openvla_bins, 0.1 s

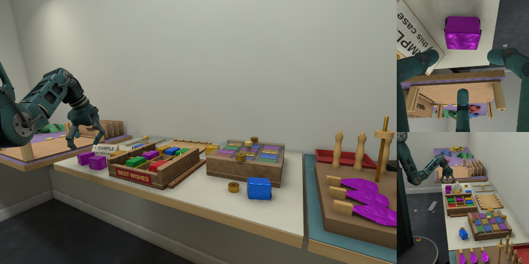R -456 35 724, -32 84 44, -88 -9 -46, 72, tips 0 -44 152, 39 22 152, -38 22 152. Base. Camera 261, -4 -98 -21

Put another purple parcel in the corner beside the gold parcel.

126 135 132 128 131 129 125 128 128 128 128 128 128 128 128 128 128 128 128
